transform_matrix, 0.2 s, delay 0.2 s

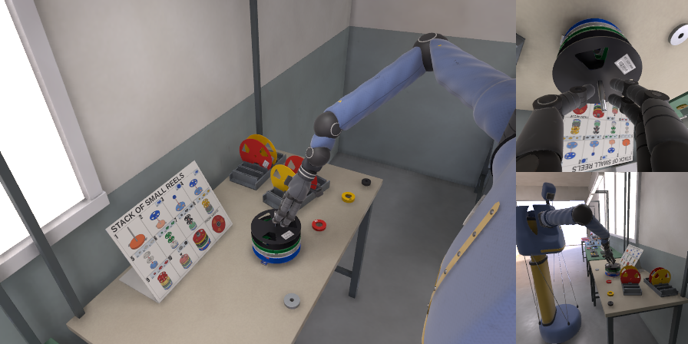R 682 -234 154, 34 34 -88, -46 88 16, 24, tips 0 -24 177, 15 22 178, -15 22 178. Base. Camera 208 611 1040, 45 -68 -58, -85 -52 -4
matrix: -0.824 -0.456 0.336 0.682 -0.346 0.875 0.338 -0.234 -0.448 0.162 -0.879 0.154; gripper: 0.024; thumb: 0.000 -0.024 0.177; index: 0.015 0.022 0.178; middle: -0.015 0.022 0.178
base: 0.000 0.000 0.000

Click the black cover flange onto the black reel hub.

matrix: -0.823 -0.455 0.339 0.699 -0.348 0.877 0.332 -0.227 -0.449 0.155 -0.880 0.136
base: 0.000 0.000 0.001
